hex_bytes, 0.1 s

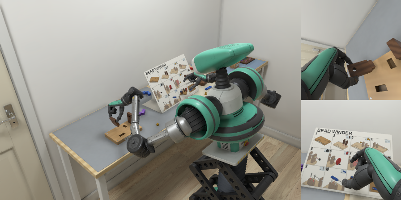R 202 826 1637, -76 65 -2, -47 -53 70, 36, tips 15 12 125, 15 82 126, 6 44 74, -10 40 66, -22 39 60. L -270 855 1303, -34 89 -30, 81 12 -57, 22, tips 15 -20 124, 15 -70 126, 6 -45 63, -10 -42 56, -22 -42 51. Base. Camera 1773, -3 50 87, 100 6 0

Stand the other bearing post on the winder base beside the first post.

8008008008008008009F48008008008008008008008008008008008008008008008607FE78F80272285EEE1800800800800800800800800800800800800800800800800800800
